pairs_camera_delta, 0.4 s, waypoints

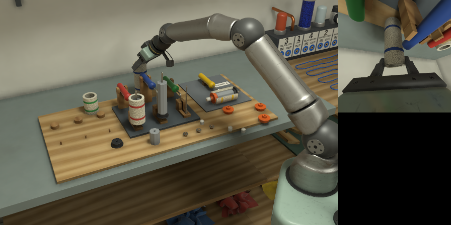R -122 -200 1560, -55 43 72, -58 42 -70, 55. Base. Camera 825, -1 -84 -54

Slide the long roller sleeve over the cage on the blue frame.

position x=+84 y=-23 z=+33 rotation rx=-0.1 ry=+0.0 rz=-0.1 grip=-5 | base forward=+0 left=+0 turn_left=+0.0
